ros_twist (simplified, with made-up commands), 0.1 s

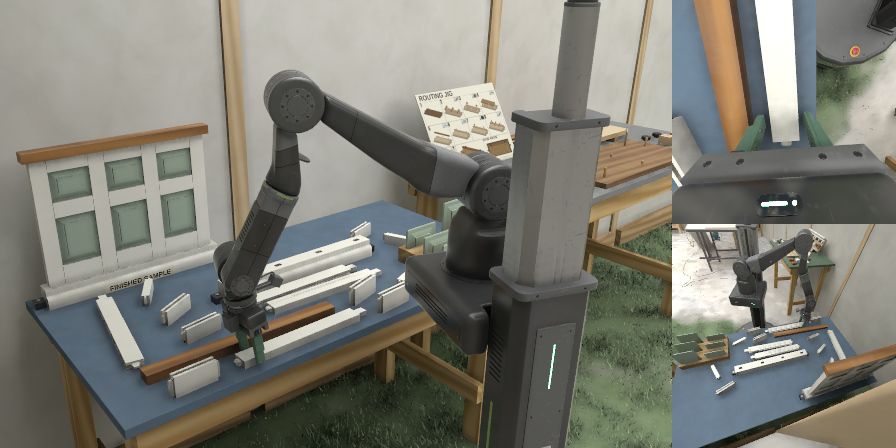R 190 477 26, 5 -13 -99, -93 -36 0, 55. Base. Camera -1065 682 821, 89 -28 -37, -30 -95 0

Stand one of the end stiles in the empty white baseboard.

twist: {linear: {x: 0.005, y: -0.001, z: -0.040}, angular: {x: 0.00, y: 0.00, z: 0.00}}
gripper: {position: 0.055}
cmd_vel: {linear: {x: 0.000, y: 0.000}, angular: {z: 0.00}}
